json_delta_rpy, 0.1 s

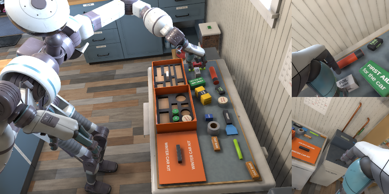R 426 -503 418, 0 -1 -100, 100 0 0, 119, tips 21 -14 152, 30 130 154, 6 130 155. L 765 346 79, 3 1 -100, -97 -25 -3, 26, tips 21 -26 153, 22 -90 155, 9 -55 93. Base. Camera 801 -865 1018, -22 69 -69, 97 19 -13

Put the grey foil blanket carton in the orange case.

{"left": {"position": {"x": 0.0, "y": -0.1, "z": -6.1}, "rotation": {"roll": 0.0, "pitch": 0.1, "yaw": -0.3}}}
